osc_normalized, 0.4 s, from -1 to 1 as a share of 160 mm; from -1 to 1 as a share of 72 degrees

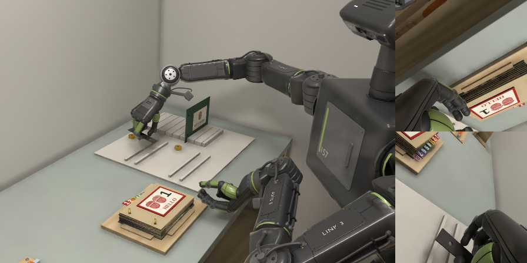R 491 -499 915, 8 -9 -99, 74 67 0, 8, tips 18 30 106, 18 63 108, 6 45 64, -10 42 58, -22 41 52. L 359 -142 939, 83 -56 0, 7 10 99, 15, tips 15 -32 125, 24 -61 126, 7 -62 126, -10 -40 66, -21 -39 60. Base. Camera 567 738 1528, -18 -89 -42, -98 17 7

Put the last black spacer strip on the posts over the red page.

[-0.038, 0.688, 0.063, 0.003, 0.000, 0.052, 1.00, 0.000, 0.000, 0.000, 0.000, 0.000, 0.000, 0.000, 0.000, 0.000, 0.000, 0.000, 0.000, 0.000, 0.000, 0.000, 0.000, 0.000, 0.000, 0.000, 0.000, 0.000, 0.69, 0.000, 0.000, 0.000, 0.000, 0.000, 0.000, 0.000, 0.000, 0.000, 0.000, 0.000, 0.000, 0.000, 0.000, 0.000, 0.000, 0.000, 0.000]
